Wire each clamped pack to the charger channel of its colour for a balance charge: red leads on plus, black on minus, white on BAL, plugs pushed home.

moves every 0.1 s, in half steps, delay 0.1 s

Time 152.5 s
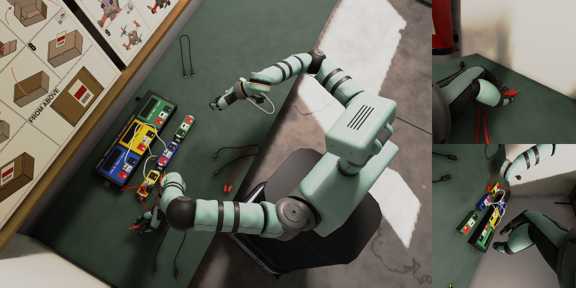C568 R522782407453577544432500427010t512523605i513556606m506536562e616765445 L456819299416550477470493595002t513471605i513451605m505462553e498737294

L499446526536492499500t501488496i502512496
L499456530536490497500t501486495i502514495
L499464532534490497500t501488496i502512496
L499470536534490497500t501493498i501507497
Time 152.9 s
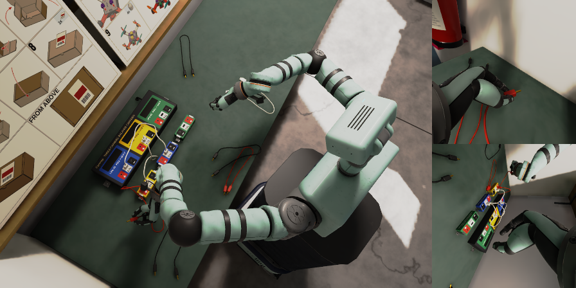C568 R522782407453577544432500427010t512523605i513556606m506536562e616765445 L455807305419556486463469588001t513470604i513451605m505462553e501728283

L499474538536488497500
L501478538534488495500
L501482540534488495500i501508498
L499484542534488495500
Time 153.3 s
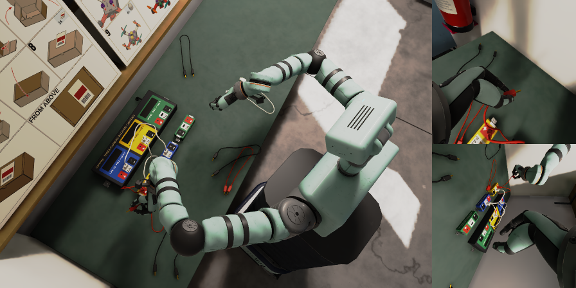C568 R522782407453577544432500427010t512523605i513556606m506536562e616765445 L455802315422562495453447571002t513471604i513451605m505462553e502727277

L499484542534488493500
L501486544534488491500
L501488546534488491500
L499490546532488491500t501492498i502509497
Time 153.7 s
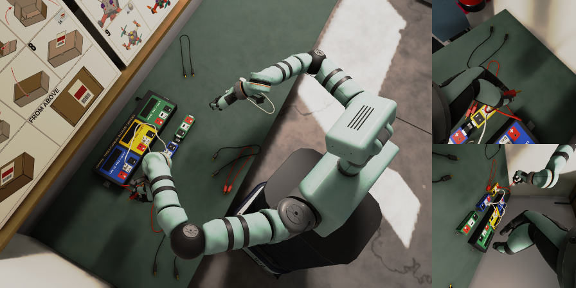C568 R522782407453577544432500427010t512523605i513556606m506536562e616765445 L454800325426567505444434550002t513471604i513451605m505462553e502728276

L499490546532486489500t501490497i502511496
L501492546532486489500t501493498i501508497
L501492546532486489500t501491497i501509497
L499494546532486487500i501508497
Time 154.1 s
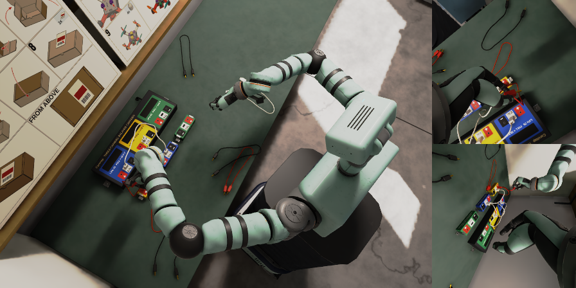C568 R522782407453577544432500427010t512523605i513556606m506536562e616765445 L454799334430570513435430529002t513471604i513451605m505462553e502730277

L499494546532486485500t501490497i501510497
L501496548530484485500t501488496i502512496
L501496546530484485500t502486495i503514494
L499496546530484485500t501488496i502512495
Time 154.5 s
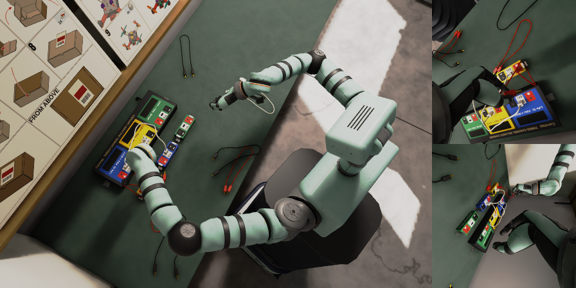C568 R522782407453577544432500427010t512523605i513556606m506536562e616765445 L453799347437574523424435501001t513470604i513451605m505462553e500734280

L499498546528484485500t502487496i502513495
L499500544528484483500t502485494i502515494
L501500542528484483500t502483493i503516493
L501502542526484483500
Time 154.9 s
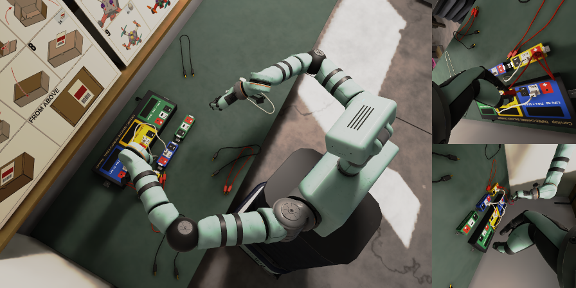C568 R522782407453577544432500427010t512523605i513556606m506536562e616765445 L452799357443576532418448477001t513470604i514451605m505462553e499740283

L499504540526484481500t502486495i501514494
L499504538527484479500t502488496i500513495
L501506538527484479500t503490497i500511496
L501508536525482479500t500491497i501509497
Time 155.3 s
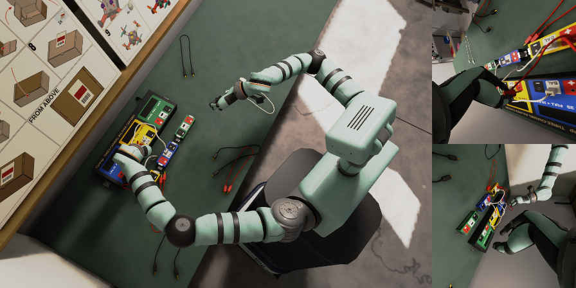C568 R522782407453577544432500427010t512523605i513556606m506536562e616765445 L452801366451577540415468458001t513470604i514451605m505462553e498747286

L501510532525482479500t500489496i501511496
L501514530525484479500t500492498i501507498
L499520522520486480500i501508497
L502524516514488484500i501508498
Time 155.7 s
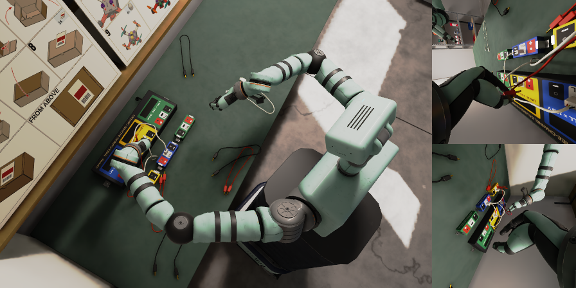C568 R522782407453577544432500427010t512523605i513556606m506536562e616765445 L451805374459577548418492443002t512470604i513451605m505462553e498755289

L504530512508492490500
L504532506
L504520502
L504506500
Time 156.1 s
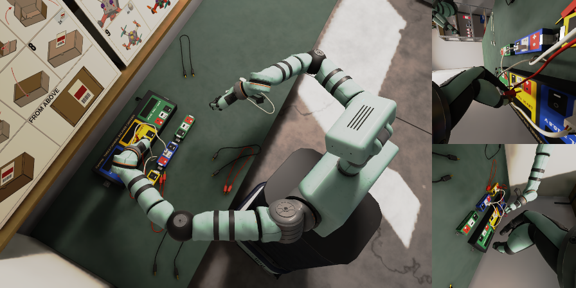C568 R522782407453577544432500427010t512523605i513556606m506536562e616765445 L451811376462577550421500439002t512470604i513450606m505462553e498759291

hold
hold
hold
L506498498512500504500
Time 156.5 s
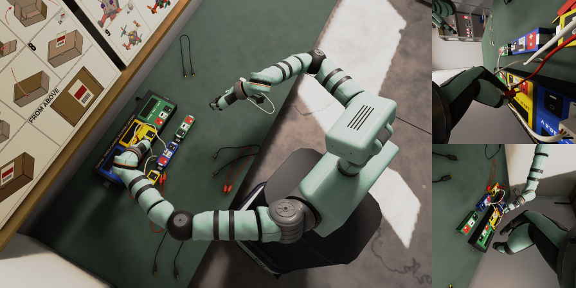C568 R522782407453577544432500427010t512523605i513556606m506536562e616765445 L451812376461577550421500439002t512470604i513450606m505462553e498760291

L506500498524500509500
L506502494526500509500t501490497i502510497
L506502494524500509500t501491497i501509497
L506500498516500504500
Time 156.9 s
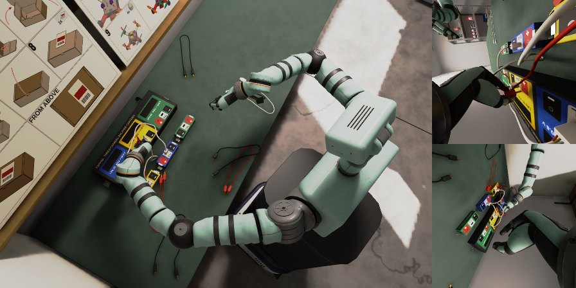C568 R522782407453577544432500427010t512523605i513556606m506536562e616765445 L452813376458566562420505440001t512470604i513451606m505462553e499764286

L506498500
hold
hold
hold
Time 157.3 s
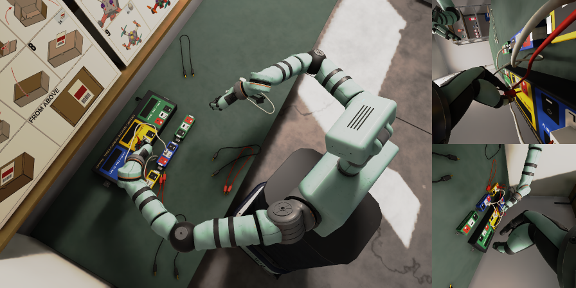C568 R522782408453577544432500427010t512523605i513556606m506536562e616765445 L452813376457563565420507440001t512470604i513451606m505462553e500767284

hold
L504500500
L504502500498500500500
L502502500
L502502500
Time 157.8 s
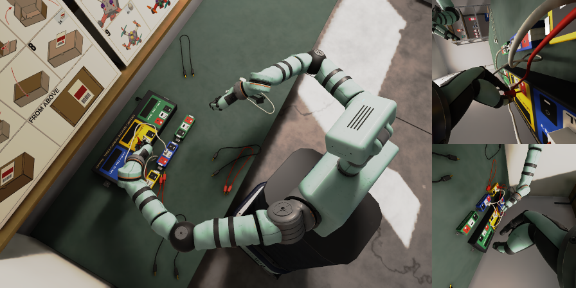C568 R522782407453577544432500427010t512523605i513556606m506536562e616765445 L452814376457563564420507440001t512470604i513451606m505462553e500767284

L504502500
L504502498
L504504498
L502504500
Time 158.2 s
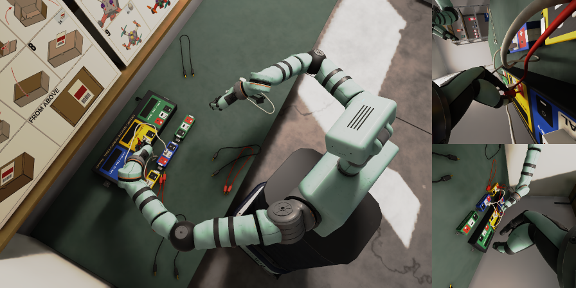C568 R522782407453577544432500427010t512523605i513556606m506536562e616765445 L452816376457563564420507440001t512470604i513451606m505462553e500768284

hold
hold
L502500500500500498500t502489497i502511496
R502498500 L502502498
